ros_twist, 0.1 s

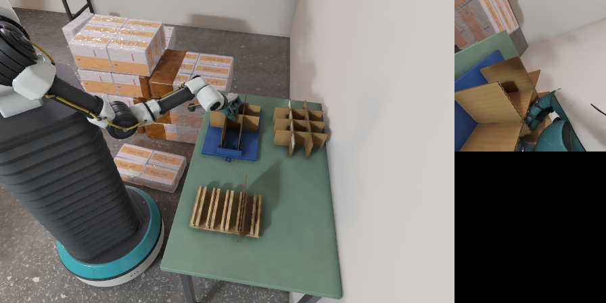R 644 -236 94, 40 -29 -87, 68 73 8, 21, tips 15 29 124, 23 65 125, 7 65 125, -10 41 65, -22 39 58. Base. Camera 67 -929 917, 40 51 -76, 81 -58 4

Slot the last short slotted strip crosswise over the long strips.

twist: {linear: {x: -0.033, y: -0.055, z: 0.137}, angular: {x: 0.00, y: 0.00, z: -0.19}}
gripper: {position: 0.021}
thumb: {thumb_x: 0.000, thumb_y: 0.000, thumb_z: 0.000}
index: {index_x: 0.000, index_y: 0.000, index_z: 0.000}
middle: {middle_x: 0.000, middle_y: 0.000, middle_z: 0.000}
ring: {ring_x: 0.000, ring_y: 0.000, ring_z: 0.000}
little: {little_x: -0.003, little_y: -0.001, little_z: 0.015}
cmd_vel: {linear: {x: 0.000, y: 0.000}, angular: {z: 0.00}}
